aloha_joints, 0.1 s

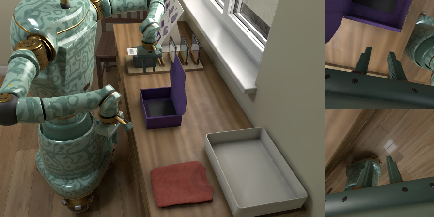R joints 106 72 -98 115 120 -102 80, 457 -358 121, 2 0 -100, -9 -100 0, 28. L joints 107 37 -94 119 125 -106 54, 435 123 149, 1 0 -100, -88 -47 -1, 36. Torso joints 233. Base. Camera 818 -1039 931, -19 74 -64, 96 29 4
[1.873, 0.638, -1.639, 2.080, 2.190, -1.843, 0.944, 0.33, 1.849, 1.258, -1.708, 2.003, 2.092, -1.783, 1.390, 0.26, 0.233, 0.000, 0.000, 0.000]

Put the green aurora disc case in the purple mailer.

[1.922, 0.807, -1.633, 2.213, 2.259, -1.886, 0.929, 0.33, 1.848, 1.257, -1.709, 2.002, 2.090, -1.783, 1.391, 0.26, 0.234, 0.000, 0.000, 0.000]
